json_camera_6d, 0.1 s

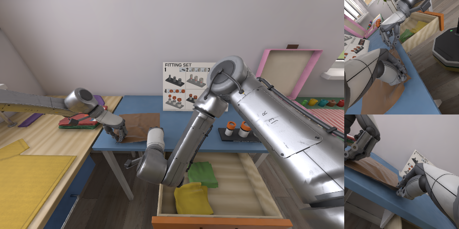R -79 118 615, 0 29 96, 1 -96 29, 0, tips 17 41 135, 26 54 136, 7 54 136, -11 47 60. L -261 115 617, -4 78 62, -100 -3 -2, 0, tips 18 -45 134, 26 -61 136, 7 -58 135, -11 -47 60. Base. Head 0 38. Camera 1256, 0 -79 -62
{"right": {"position": [-0.079, 0.118, 0.615], "rotation": [-1.000, -0.008, -0.002, 0.007, -0.957, 0.289], "gripper": 0.000, "thumb": [0.017, 0.041, 0.135], "index": [0.026, 0.054, 0.136], "middle": [0.007, 0.054, 0.136], "ring": [-0.011, 0.047, 0.060]}, "left": {"position": [-0.261, 0.115, 0.617], "rotation": [-0.004, 0.620, -0.785, -0.999, -0.032, -0.019], "gripper": 0.000, "thumb": [0.018, -0.045, 0.134], "index": [0.026, -0.061, 0.136], "middle": [0.007, -0.058, 0.135], "ring": [-0.011, -0.047, 0.060]}, "base": [0.000, 0.000, 0.000], "head": [0.001, 0.663]}

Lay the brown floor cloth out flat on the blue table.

{"right": {"position": [-0.079, 0.117, 0.615], "rotation": [-1.000, -0.008, -0.001, 0.007, -0.957, 0.290], "gripper": 0.000, "thumb": [0.019, 0.058, 0.130], "index": [0.024, 0.047, 0.133], "middle": [0.006, 0.048, 0.133], "ring": [-0.011, 0.046, 0.060]}, "left": {"position": [-0.262, 0.117, 0.619], "rotation": [-0.004, 0.619, -0.785, -0.999, -0.027, -0.016], "gripper": 0.000, "thumb": [0.019, -0.056, 0.130], "index": [0.025, -0.054, 0.134], "middle": [0.006, -0.052, 0.132], "ring": [-0.011, -0.047, 0.060]}, "base": [0.000, 0.000, 0.000], "head": [0.000, 0.664]}
